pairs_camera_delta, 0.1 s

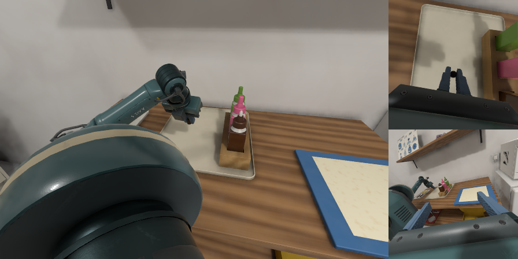R 404 218 -80, -12 -49 86, 99 0 14, 110. L -17 -36 611, 19 41 89, 94 19 -29, 14. Base. Head 61 34. Camera 403, 0 -83 -56

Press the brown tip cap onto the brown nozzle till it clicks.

R: position x=+0 y=+0 z=+0 | L: position x=+33 y=-16 z=-45 rotation rx=-0.1 ry=+0.0 rz=+0.0 grip=-13 | base forward=+0 left=+0 turn_left=+0.0
